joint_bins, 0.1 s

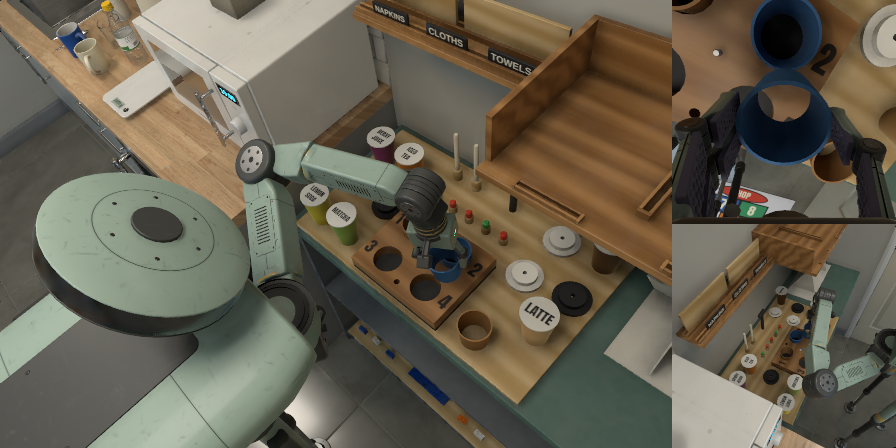R joints -61 103 66 133 71 94 75, 567 -56 153, 13 -3 -99, 48 -87 9, 69. Torso joints 600. Base. Camera 153 -484 1128, 27 55 -79, 72 -66 -21

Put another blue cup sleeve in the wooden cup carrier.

115 122 126 129 126 134 141 143 128 128 128 128
